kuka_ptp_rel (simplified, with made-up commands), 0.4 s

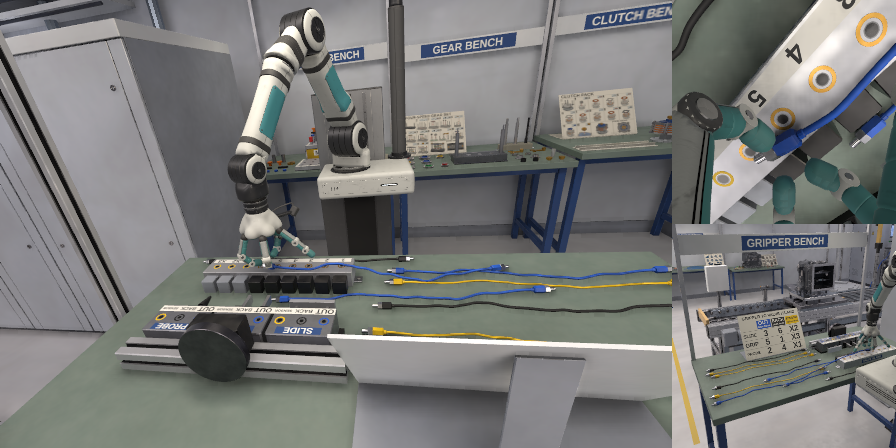R joints 27 24 117 0 38 -11, 474 -208 68, 0 0 -100, 96 -27 0, 33, tips 0 -24 132, 113 -37 129, 14 20 132, -15 20 132, -113 -36 129. Torso joints 659. Base. Camera 1152 87 473, -90 -14 -41, -10 99 -11

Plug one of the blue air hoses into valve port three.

PTP_REL {A1 -0.03, A2 2.63, A3 0.09, A4 0.01, A5 -2.73, A6 0.22}
GRIP(32.9)
